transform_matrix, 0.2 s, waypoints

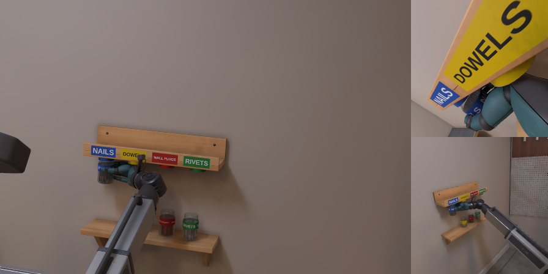R 753 188 1131, -5 100 0, 100 5 0, 54, tips 16 9 123, 21 78 123, 3 78 123, -13 79 119, -28 76 108. Base. Camera -980 -524 1588, 96 20 -17, 22 -97 7
matrix: -0.002 0.999 -0.049 0.753 0.001 0.049 0.999 0.188 1.000 0.002 -0.001 1.131; gripper: 0.054; thumb: 0.016 0.009 0.123; index: 0.021 0.078 0.123; middle: 0.003 0.078 0.123; ring: -0.013 0.079 0.119; little: -0.028 0.076 0.108
base: 0.000 0.000 0.000

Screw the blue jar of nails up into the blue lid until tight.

matrix: -0.003 0.970 0.244 0.753 0.002 -0.244 0.970 0.189 1.000 0.003 -0.002 1.131; gripper: 0.067; thumb: 0.015 0.003 0.122; index: 0.021 0.087 0.123; middle: 0.003 0.087 0.123; ring: -0.013 0.087 0.119; little: -0.027 0.083 0.106
base: 0.000 0.001 0.000
